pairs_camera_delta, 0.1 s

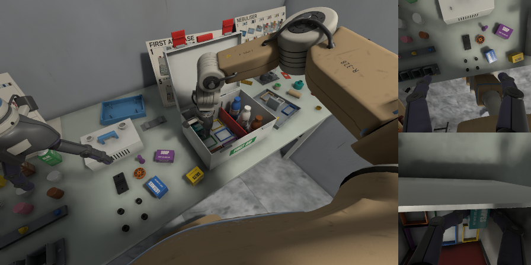R 11 0 661, -6 49 87, -51 -76 39, 31, tips 0 2 141, 0 50 147. L -270 81 322, 0 61 79, 92 -30 23, 126, tips 0 75 146, 0 -74 147. Base. Camera 567, 0 -61 -79

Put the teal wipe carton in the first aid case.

R: position x=+0 y=+0 z=+0 grip=-15 thumb thumb_x=+0 thumb_y=+4 thumb_z=-2 index index_x=+0 index_y=-10 index_z=+0 | L: position x=+0 y=+0 z=+0
